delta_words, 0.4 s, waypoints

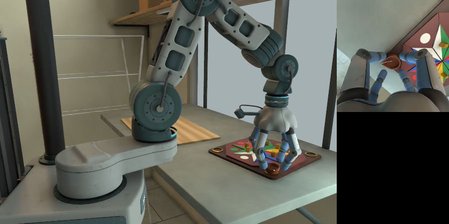R 290 320 727, 0 100 0, 82 0 58, 55, tips 0 -37 157, 37 0 157, 0 37 157, -37 0 158. Base. Camera 368, 0 23 97, 100 2 0

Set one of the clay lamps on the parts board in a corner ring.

R left 38 up 27 away 32 ccw 2 open 1t500500500i501500500m500501500r499500500 B500500500
